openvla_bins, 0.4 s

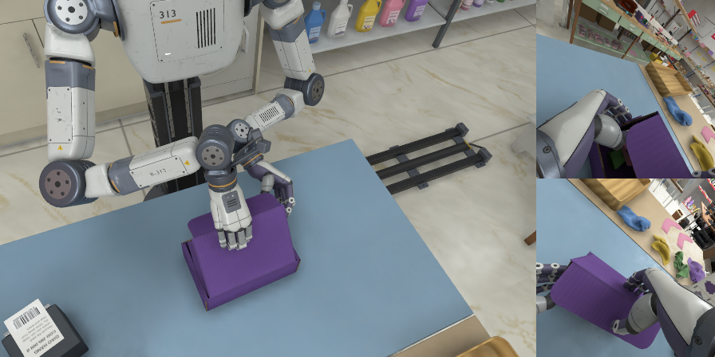R -78 104 969, -18 41 89, 43 85 -31, 68, tips 15 6 125, 21 88 126, 4 89 125, -13 86 122, -28 87 109. L 26 86 1056, 4 97 -23, -92 -6 -39, 18, tips 14 -29 125, 21 -62 126, 4 -62 126, -12 -59 121, -27 -59 110. Base. Camera 1856, 9 -57 -81

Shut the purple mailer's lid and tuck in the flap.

128 128 128 128 128 128 191 128 124 127 128 131 128 128 129 128 128 132 128 128 132 127 128 128 128 128 128 128 55 128 127 128 128 130 128 128 129 128 128 124 128 128 128 128 128 128 128
